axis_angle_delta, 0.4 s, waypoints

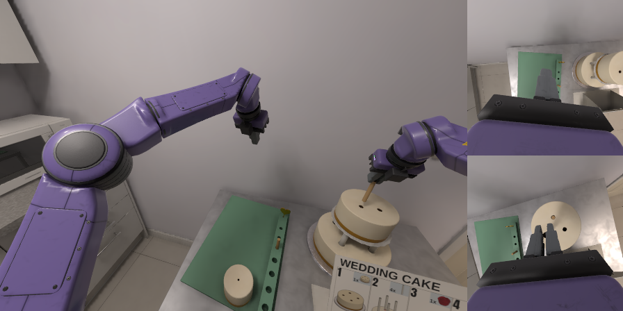R 672 -269 394, 50 -3 -87, -5 -100 0, 11. L 668 117 476, 49 -11 -87, -21 -98 0, 0. Base. Camera 136 26 720, 82 27 -50, 31 -95 0

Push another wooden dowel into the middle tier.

right position: -0.2 0.0 -3.0; rotation: 0.28 -0.77 -0.58 0.6; gripper: 0.0
left position: 0.0 0.1 0.0
base: 0.0 0.0 0.0
